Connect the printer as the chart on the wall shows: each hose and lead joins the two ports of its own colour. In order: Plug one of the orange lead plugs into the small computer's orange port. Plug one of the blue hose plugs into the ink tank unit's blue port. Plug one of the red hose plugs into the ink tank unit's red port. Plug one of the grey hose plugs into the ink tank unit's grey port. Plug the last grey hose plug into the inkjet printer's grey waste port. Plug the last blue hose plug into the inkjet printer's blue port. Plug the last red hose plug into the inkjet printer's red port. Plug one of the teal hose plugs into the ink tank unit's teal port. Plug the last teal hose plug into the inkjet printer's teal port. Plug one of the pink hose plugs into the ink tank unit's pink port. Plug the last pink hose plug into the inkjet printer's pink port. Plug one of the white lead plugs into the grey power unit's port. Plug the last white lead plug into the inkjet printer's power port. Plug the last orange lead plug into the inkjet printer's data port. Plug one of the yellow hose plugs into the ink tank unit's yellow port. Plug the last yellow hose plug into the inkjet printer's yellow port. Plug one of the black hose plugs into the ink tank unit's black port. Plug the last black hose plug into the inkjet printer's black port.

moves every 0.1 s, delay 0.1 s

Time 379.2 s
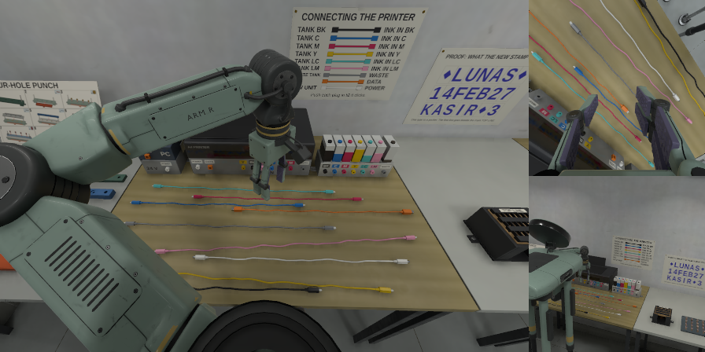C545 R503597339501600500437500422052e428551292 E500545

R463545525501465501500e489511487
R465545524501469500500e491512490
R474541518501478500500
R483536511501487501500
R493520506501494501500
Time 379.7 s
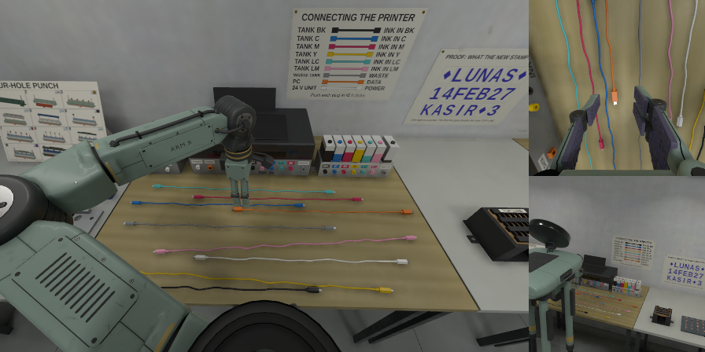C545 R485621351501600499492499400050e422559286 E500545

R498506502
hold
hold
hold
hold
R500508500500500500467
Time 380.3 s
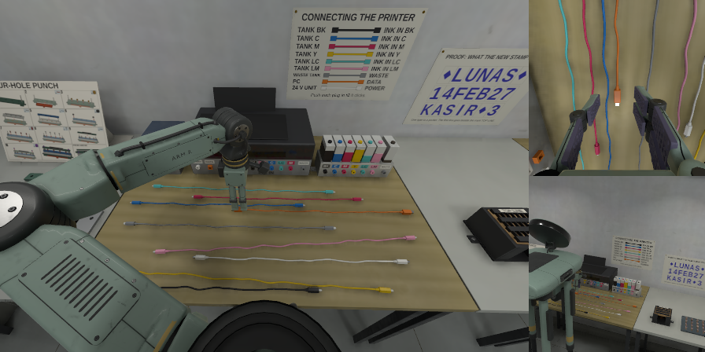C545 R483626353500600500497500400050e422561286 E500545

R500517500500499500500
R500521499
R500520499
R500516500
R500511500e500503501
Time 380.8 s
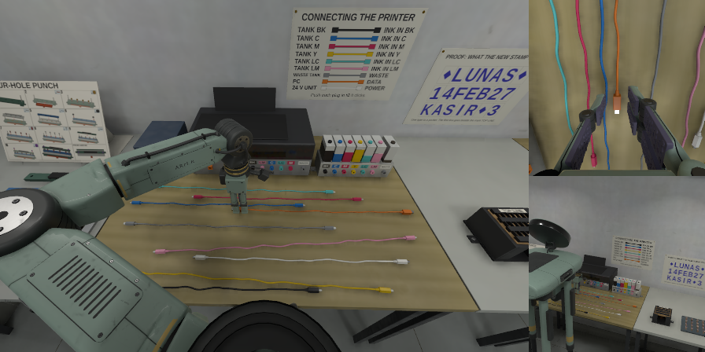C545 R483634353500600500498500400028e421566287 E500545

hold
R500501500
R500500500
R500500500500500500483
hold
hold
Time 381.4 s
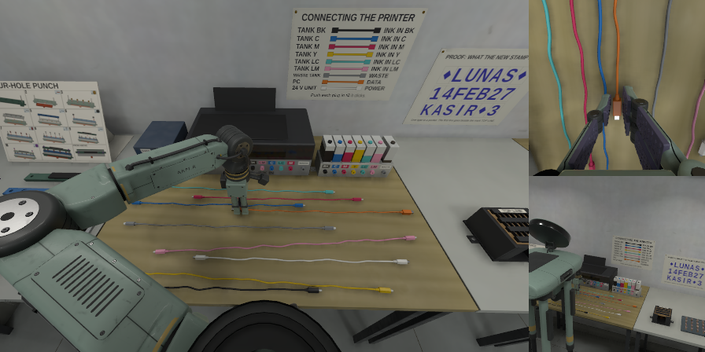C545 R483637353500600500498500400017e421567287 E500545

hold
hold
hold
hold
hold
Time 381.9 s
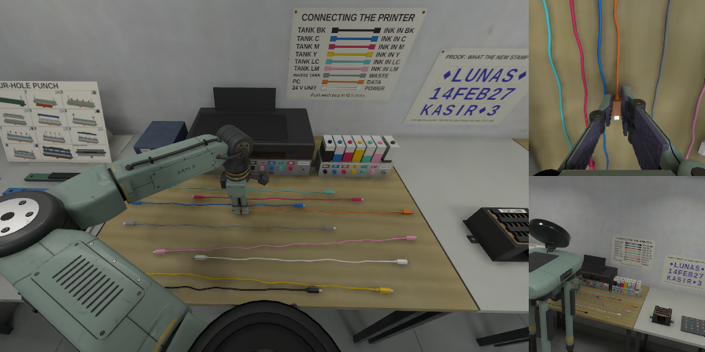C545 R483637353500600500498500400012e421567287 E500545

hold
hold
R499483499
R495466498500502500500
R482456493500506500500e495480480
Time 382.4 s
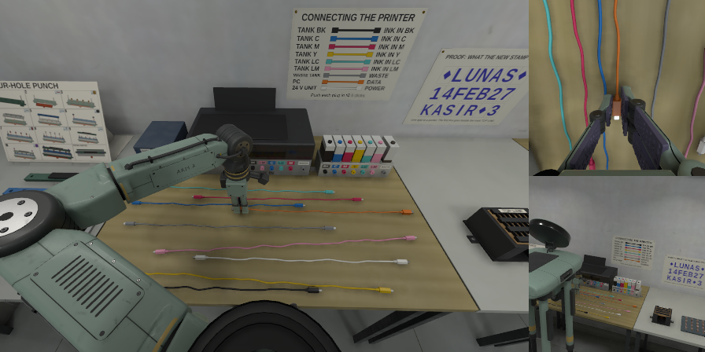C545 R483635352500600500498500400012e421565287 E500545

R467454488500510500500e491481468
R455459484499512499500e487488458
R448468481499513500500e488494456
R443472480499515500500e489498455
R443473479499517500500e492500459
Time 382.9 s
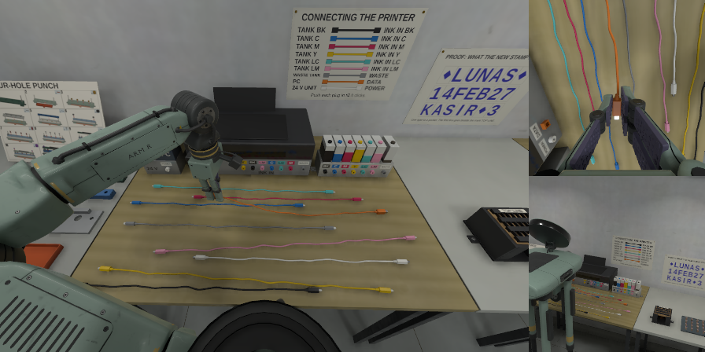C545 R464612346500600501480501402012e416558269 E500545

R444473479499518501500e495499463
R444473479500518501500e499491463
R443473479500519500500e503484465
R444473479499519500500e503489472
R444473480500520501500e503491477
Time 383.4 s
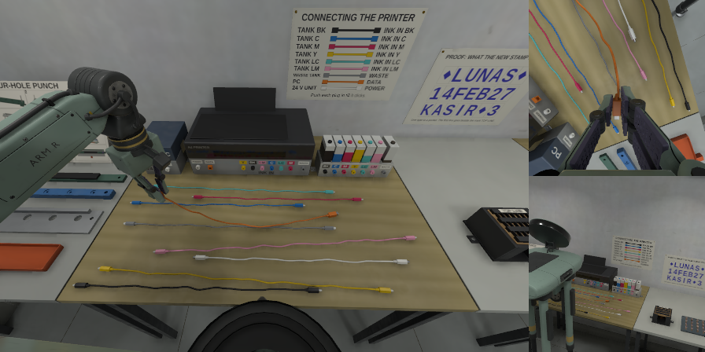C545 R437599335501600501452501412012e414555248 E500545

R444473480500520501500e506484480
R443473479500520501500e505488485
R444474480500520501500e503494492
R444475483500520501500e501496500
R446478490499520501500e501496510
